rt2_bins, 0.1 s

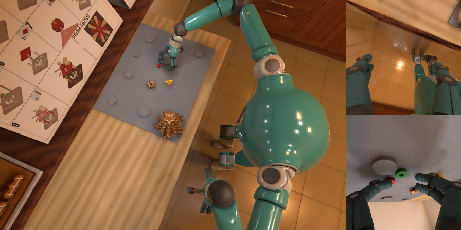R 564 -346 25, 33 47 -82, -66 74 16, 43, tips 0 -30 130, 12 30 131, -12 30 131. L 325 296 229, 1 1 -100, 0 -100 -1, 126, tips 0 75 145, 12 -74 147, -12 -74 147. Base. Camera 468 273 1058, 1 -31 -95, -100 -10 2

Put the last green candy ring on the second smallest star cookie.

0 128 128 126 128 128 128 216 128 128 128 128 126 128 128 127 128 128 128 128 128 128 128 0 128 128 128 128 128 128 128 128 128 128 128 128
